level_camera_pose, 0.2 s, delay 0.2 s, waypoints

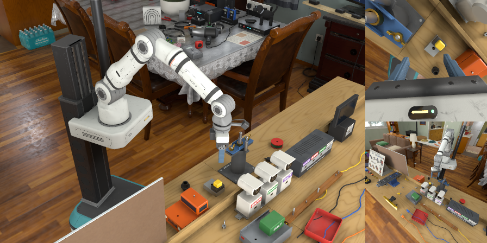R 138 956 1142, 0 100 1, -2 1 -100, 74. Base. Camera 1127, -1 57 82, 100 1 0
R534739536500600501498501400074 B500500500

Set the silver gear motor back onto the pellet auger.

R531748530499600500466500406074
